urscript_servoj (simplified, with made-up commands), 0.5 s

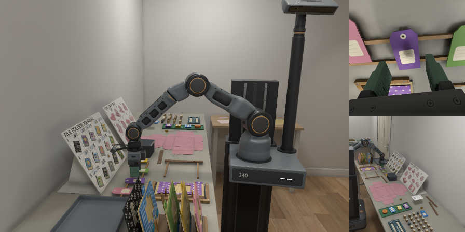R joints 77 52 82 0 47 1, 177 -523 59, 0 1 -100, -98 -21 0, 61. Torso joints 576. Base. Camera 1277 -139 581, -96 -18 -22, -19 98 1
servoj([1.3503, 0.9106, 1.4228, -0.0042, 0.8148, 0.0092])
rq_move(90)
set_torso([0.576])
set_base([0.000, 0.000, 0.0000])

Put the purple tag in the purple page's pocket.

servoj([1.3498, 0.9909, 1.4014, -0.0043, 0.7546, 0.0247])
